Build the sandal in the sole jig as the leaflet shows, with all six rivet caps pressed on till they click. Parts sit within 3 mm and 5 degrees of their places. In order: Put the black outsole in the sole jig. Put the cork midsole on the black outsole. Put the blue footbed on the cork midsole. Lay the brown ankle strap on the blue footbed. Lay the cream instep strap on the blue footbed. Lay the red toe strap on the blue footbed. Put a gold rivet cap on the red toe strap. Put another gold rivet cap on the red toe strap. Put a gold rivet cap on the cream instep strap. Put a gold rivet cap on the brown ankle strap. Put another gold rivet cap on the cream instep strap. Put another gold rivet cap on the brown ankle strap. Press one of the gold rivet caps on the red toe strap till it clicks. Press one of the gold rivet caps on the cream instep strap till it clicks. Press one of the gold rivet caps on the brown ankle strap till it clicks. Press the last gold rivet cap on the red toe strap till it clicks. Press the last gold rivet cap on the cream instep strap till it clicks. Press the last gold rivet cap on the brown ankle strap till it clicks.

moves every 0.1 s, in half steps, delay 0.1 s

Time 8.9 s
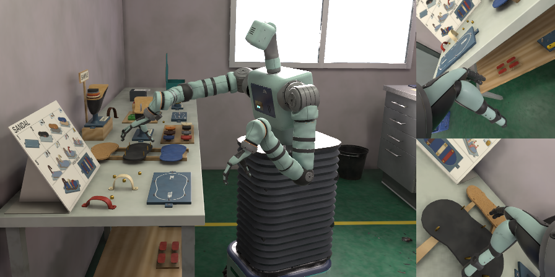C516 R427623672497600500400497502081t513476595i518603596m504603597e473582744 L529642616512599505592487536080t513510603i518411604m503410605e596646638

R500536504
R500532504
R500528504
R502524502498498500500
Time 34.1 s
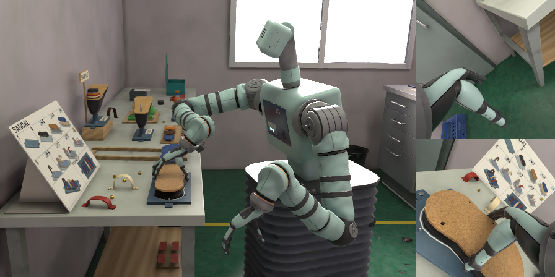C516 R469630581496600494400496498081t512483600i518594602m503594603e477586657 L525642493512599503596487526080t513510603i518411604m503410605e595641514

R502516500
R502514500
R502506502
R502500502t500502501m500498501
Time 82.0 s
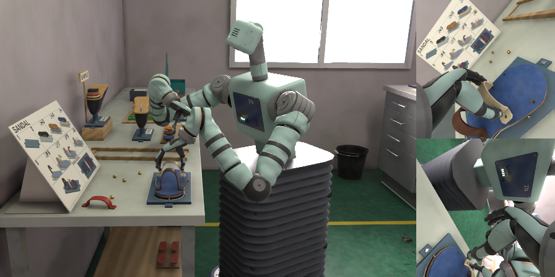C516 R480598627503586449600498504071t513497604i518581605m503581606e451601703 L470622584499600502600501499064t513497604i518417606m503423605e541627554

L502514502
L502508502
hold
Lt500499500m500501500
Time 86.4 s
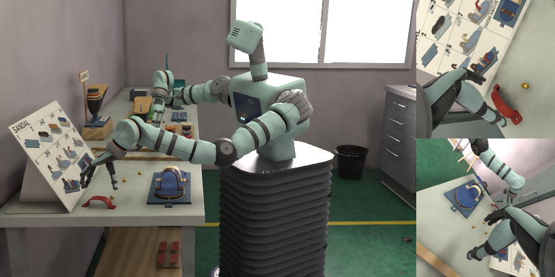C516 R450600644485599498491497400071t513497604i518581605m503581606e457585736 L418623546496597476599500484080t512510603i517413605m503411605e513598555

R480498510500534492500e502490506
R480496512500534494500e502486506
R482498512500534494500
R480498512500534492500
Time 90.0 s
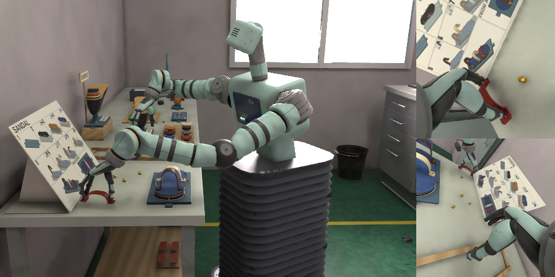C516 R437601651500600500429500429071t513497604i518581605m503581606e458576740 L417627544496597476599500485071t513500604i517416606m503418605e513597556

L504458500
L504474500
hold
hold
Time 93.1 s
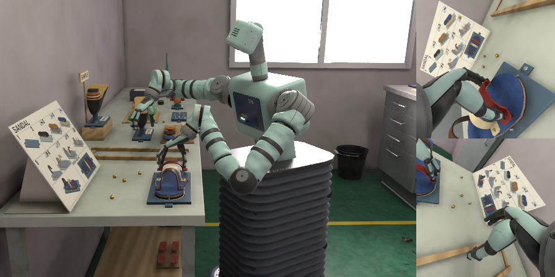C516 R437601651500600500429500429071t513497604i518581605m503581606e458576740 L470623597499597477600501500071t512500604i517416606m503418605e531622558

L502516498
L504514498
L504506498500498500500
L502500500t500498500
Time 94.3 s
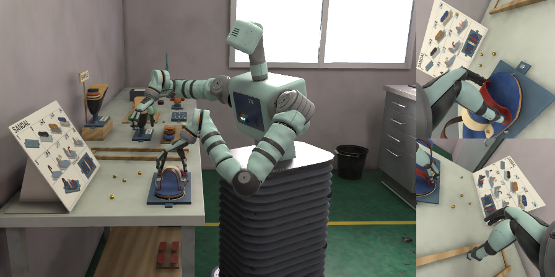C516 R437601651500600500429500429071t513497604i518581605m503581606e458576740 L470627597499597477600501500080t512509604i517413605m503412605e532623557

hold
hold
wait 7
L504480500
L504464500
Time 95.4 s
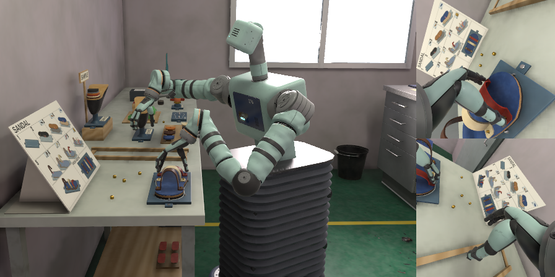C516 R437601651500600500429500429071t513497604i518581605m503581606e458576740 L470627597500597477600501500080t512510603i518412605m503411605e532623558

L502454500e474472493
L502448500e467452475
L502454500e469444467
L504464498e475448467
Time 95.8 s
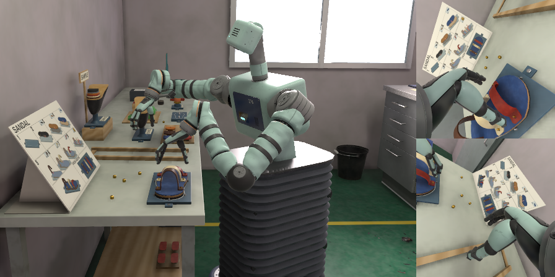C516 R437601651500600500429500429071t513497604i518581605m503581606e458576740 L470617597499597477600501500080t512510603i518412605m503411605e525614554

L504478498e488468480
Le496490494
hold
hold
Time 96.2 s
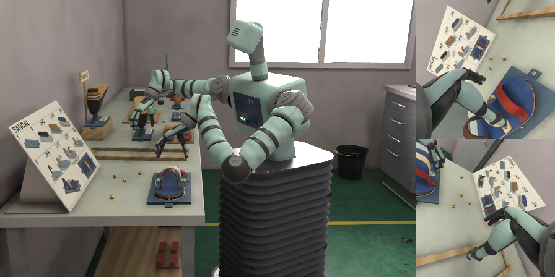C516 R437601651500600500429500429071t513497604i518581605m503581606e458576740 L470614597499597477600501500080t512510603i518412605m503411605e523609551

hold
Li499500500m500506500
Li497500500m500528495
Li496499499m501547477
Lt501501500i496499499m502543463
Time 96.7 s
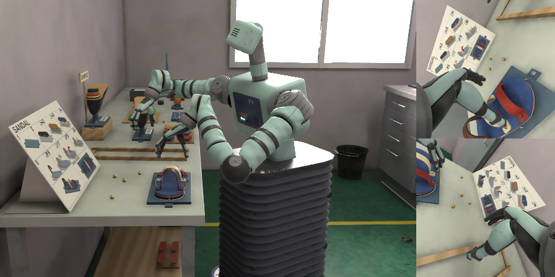C516 R437601651500600500429500429071t513497604i518581605m503581606e458576740 L470614597499597477600501500076t512510603i516412604m503429603e523609551

Lm501524467
Lm500507479
Lm501502491
Lm500500495
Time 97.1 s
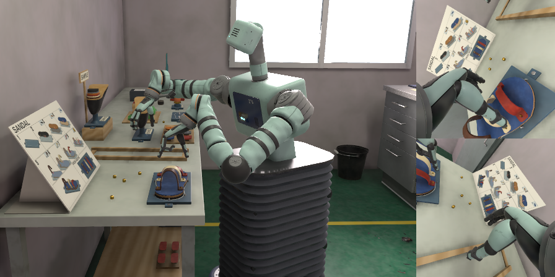C516 R437601651500600500429500429071t513497604i518581605m503581606e458576740 L470614597499597477600501500059t513511603i513414605m505463565e523609551

L502496500500502500500t500497501i500503501
L498498504502508498500t500492501i500508496m500500499
L490500506504514498500t500490498i500512491e504508504
L482502508506522498500t500488493i500510488e504504500
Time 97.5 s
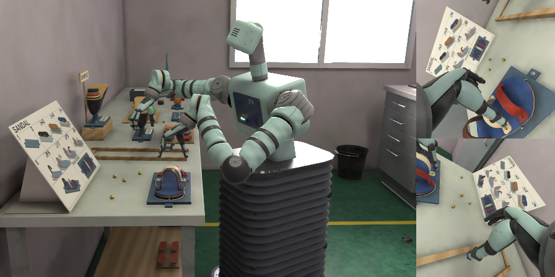C516 R437601651500600500429500429071t513497604i518581605m503581606e458576740 L468614598499598479600499495047t513503604i513424602m505463562e524610552

L476504513506530496500t500488487i500509489
L472506515508534496500t500489488i501510494
L470506513508534496500t500489492i501510497
L470504513508534496500t500490497i500506499
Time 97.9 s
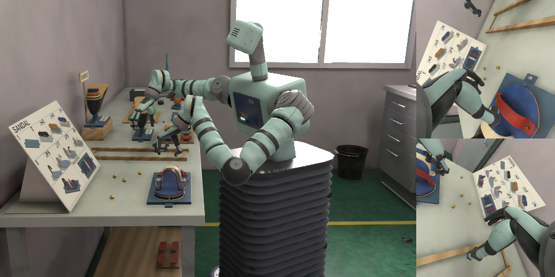C516 R437601651500600500429500429071t513497604i518581605m503581606e458576740 L463616601499599484596497474028t514490592i514435592m505463562e524612554

L472504515508534496500t500495499i500505500
L472506515508534496500t500497500i500504500
L470506513508534496500
L470506513508534496500t500499500
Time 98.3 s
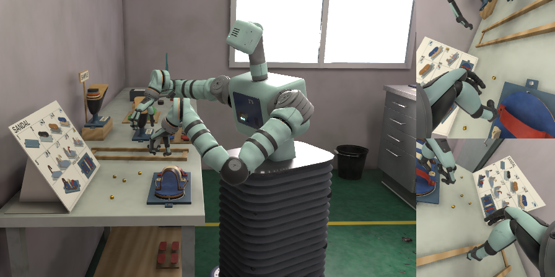C516 R437601651500600500429500429071t513497604i518581605m503581606e458576740 L455618604500599490586495449018t513483591i514441592m505463562e522612557

L470504515508534496500t501497500e483496524
L472504515508534496500t500501500i500501500e479492528
L472504515508534496500t500499499i500502499m500500499
L472506515508534496500t500499500i500501500m500500501e472474517
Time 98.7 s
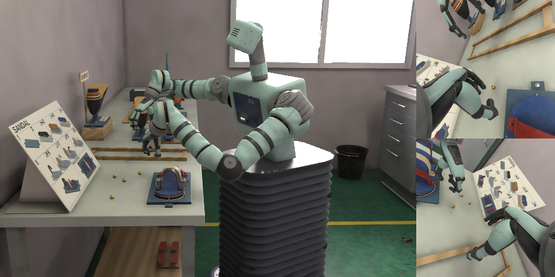C516 R437601651500600500429500429071t513497604i518581605m503581606e458576740 L448620608502600496570495428016t514482591i514443591m505464562e517610562

L470506513506534494500t500498500i500501500m500500499e470464511
L470506513506534494500t500498500i500501500m500500498e466458515
L470506513508534496500i500499500m500500501e466456521
L470508513508532498500m500500501e469460533
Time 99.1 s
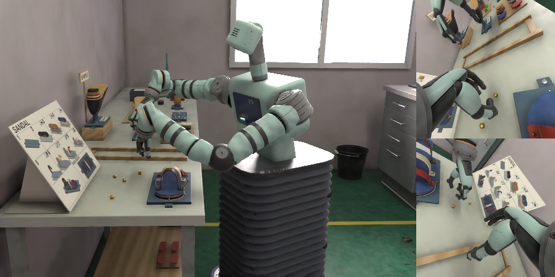C516 R437601651500600500429500429071t513497604i518581605m503581606e458576740 L441622611507600500548497412013t514480590i514444591m505464561e510601565

L476514513506528498500
L486522508504520498500
L496526504502512498500
L500516502502506500500
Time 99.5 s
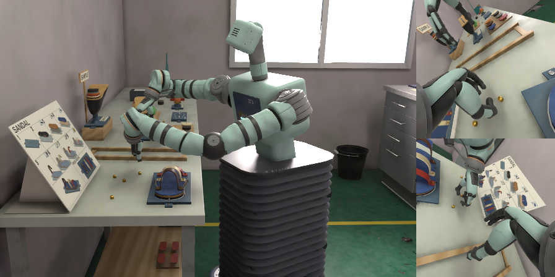C516 R437601652500600500429500429071t513497604i518581605m503581606e458576740 L436626614510599503531500405013t514479590i514442591m505464562e506597572

hold
L504498500
hold
hold
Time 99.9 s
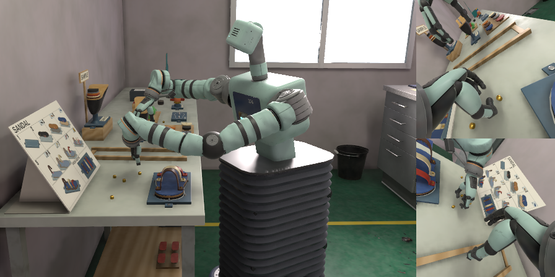C516 R437601651500600500429500429071t513497604i518581605m503581606e458576740 L436628614510599503529500404013t514479590i514442591m505464562e506597573

hold
hold
L506514500
L506530500
L506534500
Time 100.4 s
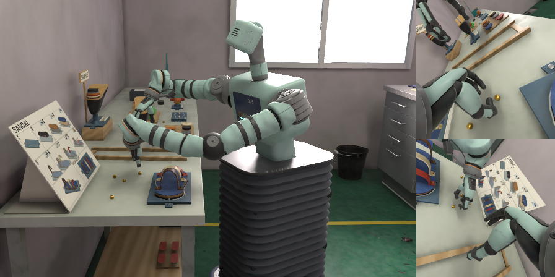C516 R437601651500600500429500429071t513497604i518581605m503581606e458576740 L436632614510599503529500404013t514479590i514442591m505464562e507599573

L506532500
L506528502
L506522500
L506512500
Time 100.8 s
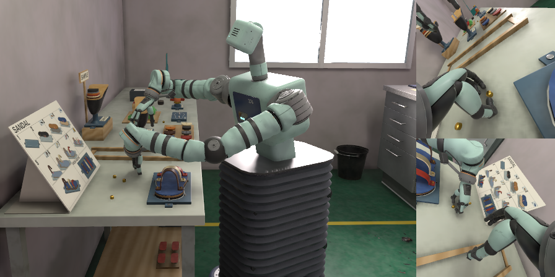C516 R437601651500600500429500429071t513497604i518581605m503581606e458576740 L437639614510599503529500404013t514479590i514442591m505464562e508602574

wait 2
Lt500498500i500502500
Lt501495500i501505500
hold
Li500505500
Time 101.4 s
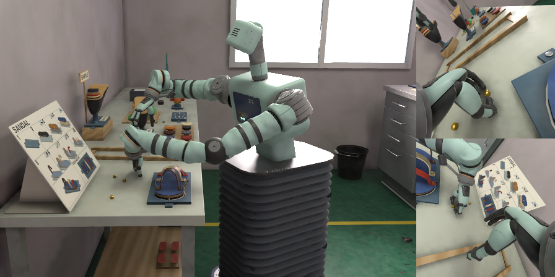C516 R437601651500600500429500429071t513497604i518581605m503581606e458576740 L437639614510599503529500404008t514476590i515446591m505464562e508602574

Li500504500
Lt500499500i500504500
Lt500498500i501505500
Lt500497500
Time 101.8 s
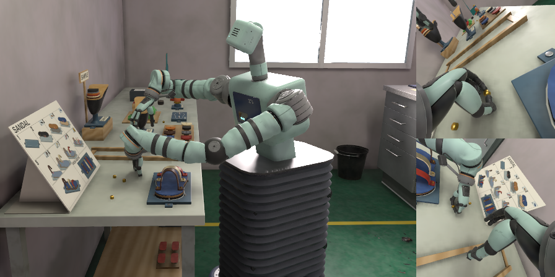C516 R437601651500600500429500429071t513497604i518581605m503581606e458576740 L437639614510599503529500404004t515474590i515450591m505464562e508602574

Lt500501500i500501500
Lt500499499i500501499m500500499
Lm500500498
Lt500497499i500503499m500500497
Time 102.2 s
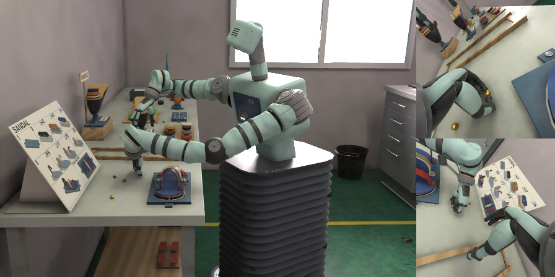C516 R437601651500600500429500429071t513497604i518581605m503581606e458576740 L437639614510599503529500404003t515474590i515451591m505464561e508602574

hold
L504488500m500500498
L504476498m500500498
L504462498
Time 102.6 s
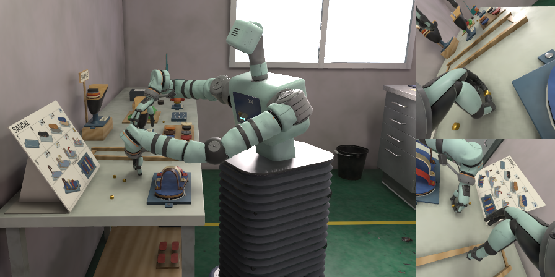C516 R437601651500600500429500429071t513497604i518581605m503581606e458576740 L437637614510599503529500404003t515473590i515452592m505464558e508601574

L504452500
L502450500
L502456500
L504474500
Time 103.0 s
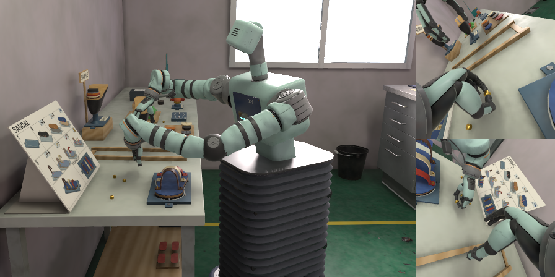C516 R437601651500600500429500429071t513497604i518581605m503581606e458576740 L437628614509600503529500404003t514473590i515452592m505464558e506598572

hold
hold
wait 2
L520494486500506500500
L539490469500514500500
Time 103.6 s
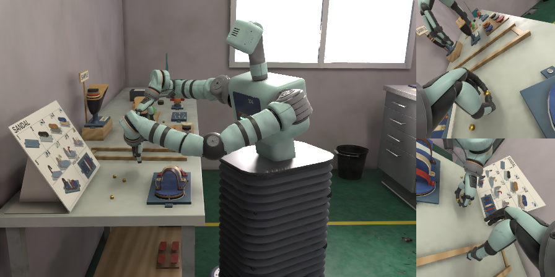C516 R437601652500600500429500429071t513497604i518581605m503581606e458576740 L438627613510599503528500404003t514473590i515452592m505464558e507598571

L557486453500522500500
L571484442500528500500
L573490442500528498500
L567496449500526498500
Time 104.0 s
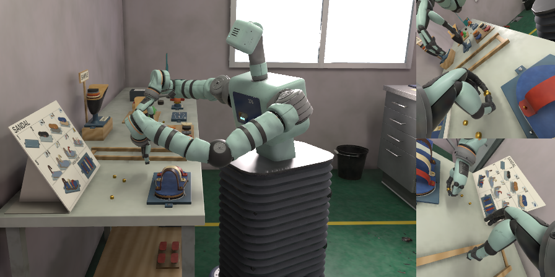C516 R437601651500600500429500429071t513497604i518581605m503581606e458576740 L450625603509600501512500401003t514473590i515452592m505464558e514602559

L545512465500518498500
L522526484500510498500
L508518496
hold
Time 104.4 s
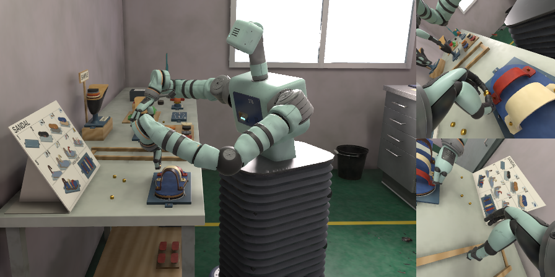C516 R437601651500600500429500429071t513497604i518581605m503581606e458576740 L458628597510600500501500400003t514473590i515452592m505464558e518605555

hold
R504496500
hold
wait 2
L502504498
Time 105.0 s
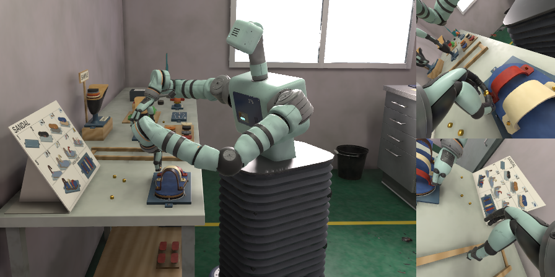C516 R437601652500600500429500429071t513497604i518581605m503581606e458576740 L458628597510599500501500400003t514473590i515452592m505464558e518604555

L502510496502500500500
L502512498
L502510500
L504504500
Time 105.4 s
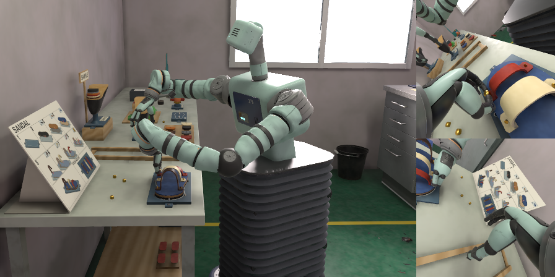C516 R437601651500600500429500429071t513497604i518581605m503581606e458576740 L457631597510599501501501400003t514473590i515452592m505464558e518606556

L504500498i500502499
Lt500499500i500501500
Lt500501500i500499500
Lt500502500i500498500
